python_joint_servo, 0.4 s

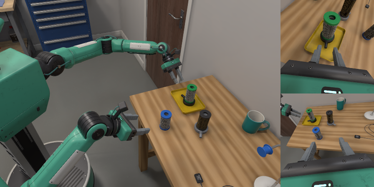R joints 72 5 -51 88 -117 67 3, 654 180 256, 35 77 -53, 91 -41 0, 68. L joints 6 79 3 77 -70 57 -45, 602 685 100, 71 -31 -64, -40 -92 0, 34. Torso joints 535. Camera 918 -240 868, -39 62 -68, 85 53 0
right.servo_j([1.257, 0.082, -0.890, 1.542, -2.046, 1.162, 0.059])
right.gripper.move(0.068)
left.servo_j([0.109, 1.371, 0.054, 1.346, -1.221, 0.998, -0.786])
left.gripper.move(0.034)
torso.move(0.535)

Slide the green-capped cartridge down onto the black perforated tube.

right.servo_j([1.257, 0.082, -0.890, 1.541, -2.046, 1.162, 0.059])
left.servo_j([-0.124, 1.386, 0.363, 1.375, -1.222, 1.084, -0.765])
